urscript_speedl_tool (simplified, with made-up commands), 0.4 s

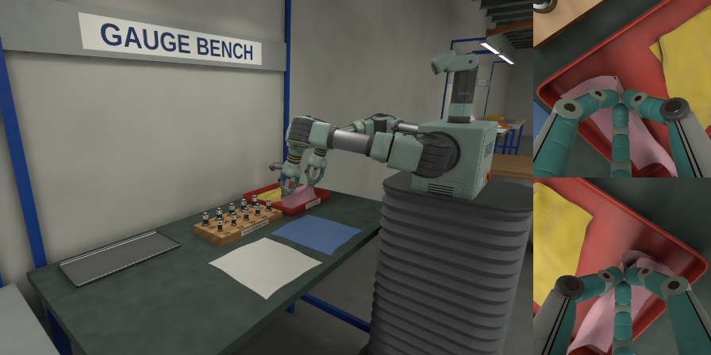R 220 426 1486, -20 96 18, 72 27 -64, 4, tips 0 -9 147, 8 7 147, -9 6 147. L 83 427 1332, -20 96 18, -72 -27 64, 5, tips 0 9 147, 9 -8 147, -9 -7 147. Base. Camera 1372, 0 26 97, 100 0 0

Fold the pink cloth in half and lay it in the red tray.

right: speedl(in_tool([-0.001, -0.031, 0.036, 0.06, -0.01, 0.00]), a=5)
right: rq_move(255)
right: set_thumb([0.000, 0.000, 0.000])
right: set_index([0.000, 0.000, 0.000])
right: set_middle([0.000, 0.000, 0.000])
left: speedl(in_tool([0.001, 0.029, 0.035, -0.04, -0.01, 0.00]), a=5)
left: rq_move(255)
left: set_thumb([0.000, 0.000, 0.000])
left: set_index([0.000, 0.000, 0.000])
left: set_middle([0.000, 0.000, 0.000])
set_base([0.000, 0.000, 0.000])
